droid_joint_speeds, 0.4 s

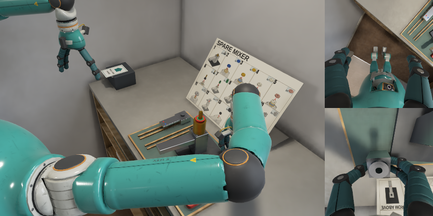R joints 100 100 -77 90 103 -83 -42, 496 -487 66, 0 0 -100, 55 83 0, 42, tips 0 -30 145, 12 29 146, -12 29 146. L joints 150 55 -84 96 -55 97 -15, 436 49 281, 0 0 -100, 0 -100 0, 126, tips 0 75 145, 12 -74 147, -12 -74 147. Torso joints 369. Base. Camera -107 -548 714, 69 37 -62, 45 -89 -3

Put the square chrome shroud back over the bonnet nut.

[0.14, 0.02, 0.13, -0.05, 0.02, -0.28, 0.04, 0.78, 0.000, 0.000, 0.000, 0.000, 0.000, 0.000, 0.000, 0.000, 0.000, 0.00, 0.00, 0.00, 0.00, 0.00, 0.00, 0.00, 0.00, 0.000, 0.000, 0.000, 0.000, 0.000, 0.000, 0.000, 0.000, 0.000, 0.000, 0.000, 0.000, 0.000]
